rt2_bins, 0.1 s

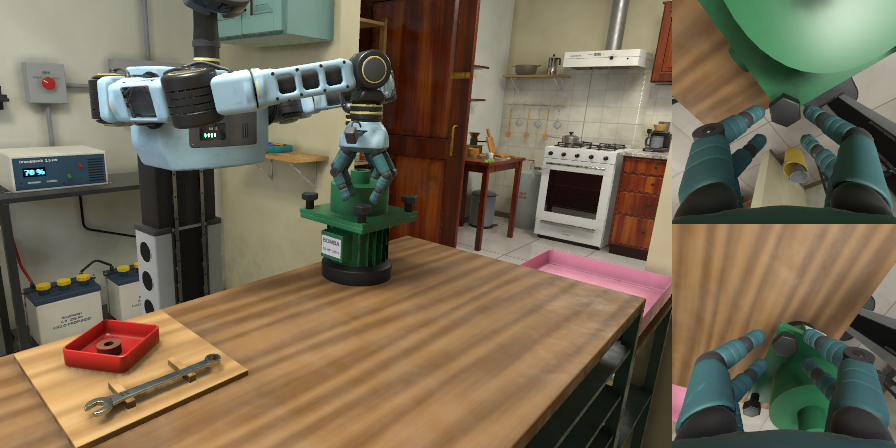R 539 2 1084, 0 0 -100, -94 -35 0, 38, tips 19 -27 131, 19 27 131, -19 27 131, -19 -27 131. L 382 181 1061, 0 0 -100, -60 -80 0, 39, tips 19 28 131, 19 -28 131, -19 -28 131, -19 27 131. Base. Camera 1072 -701 1253, -63 74 -25, 76 65 3

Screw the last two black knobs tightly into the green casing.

0 128 128 128 129 127 170 168 128 128 128 128 128 128 128 128 128 128 128 128 128 128 128 128 128 128 166 128 128 128 128 128 128 128 128 128 128 128 128 128 128 128
